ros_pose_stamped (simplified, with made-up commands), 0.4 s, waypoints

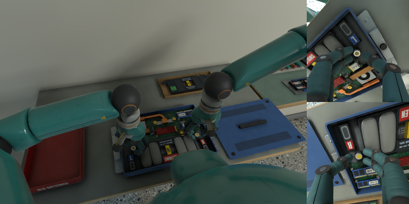R 329 -118 43, 0 1 -100, 20 98 1, 21, tips 0 -20 146, 12 19 147, -12 19 147. L 332 117 47, 0 1 -100, 65 76 0, 21, tips 0 20 145, 12 -18 146, -12 -19 146. Base. Camera 49 127 592, 63 -17 -76, -24 -97 2
right_pose: {position: {x: 0.3286, y: -0.1178, z: 0.0427}, orientation: {x: -0.102, y: -0.995, z: -0.005, w: 0.002}}
right_gripper: {position: 0.0211}
right_thumb: {thumb_x: 0.0000, thumb_y: -0.0195, thumb_z: 0.1456}
right_index: {index_x: 0.0115, index_y: 0.0188, index_z: 0.1470}
right_middle: {middle_x: -0.0115, middle_y: 0.0186, middle_z: 0.1468}
left_pose: {position: {x: 0.3318, y: 0.1173, z: 0.0475}, orientation: {x: -0.346, y: -0.938, z: -0.002, w: 0.001}}
left_gripper: {position: 0.0210}
left_thumb: {thumb_x: 0.0000, thumb_y: 0.0198, thumb_z: 0.1454}
left_index: {index_x: 0.0115, index_y: -0.0181, index_z: 0.1463}
left_middle: {middle_x: -0.0115, middle_y: -0.0185, middle_z: 0.1464}
base: {forward: 0.0000, left: 0.0000, turn_left: 0.000}

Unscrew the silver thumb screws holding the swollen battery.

right_pose: {position: {x: 0.3277, y: -0.1172, z: 0.0532}, orientation: {x: -0.298, y: -0.954, z: -0.005, w: 0.003}}
right_gripper: {position: 0.0212}
right_thumb: {thumb_x: 0.0000, thumb_y: -0.0202, thumb_z: 0.1455}
right_index: {index_x: 0.0115, index_y: 0.0193, index_z: 0.1470}
right_middle: {middle_x: -0.0115, middle_y: 0.0188, middle_z: 0.1468}
left_pose: {position: {x: 0.3319, y: 0.1168, z: 0.0575}, orientation: {x: -0.524, y: -0.852, z: -0.002, w: 0.000}}
left_gripper: {position: 0.0213}
left_thumb: {thumb_x: 0.0000, thumb_y: 0.0198, thumb_z: 0.1456}
left_index: {index_x: 0.0115, index_y: -0.0183, index_z: 0.1472}
left_middle: {middle_x: -0.0115, middle_y: -0.0182, middle_z: 0.1471}
base: {forward: -0.0001, left: 0.0000, turn_left: 0.000}
